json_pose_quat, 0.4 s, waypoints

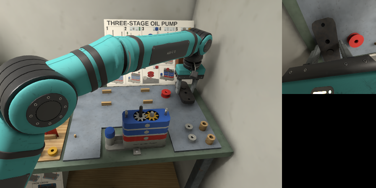R 941 -32 32, 0 0 -100, -79 62 0, 56. Camera 337 -333 512, 57 53 -63, 71 -70 5
{"arm": {"position": [0.941, -0.032, 0.032], "rotation": [0.000, -0.438, 0.899, 0.000], "gripper": 0.056}}

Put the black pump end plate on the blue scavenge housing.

{"arm": {"position": [0.860, -0.046, 0.128], "rotation": [0.000, -0.246, 0.969, 0.001], "gripper": 0.045}}
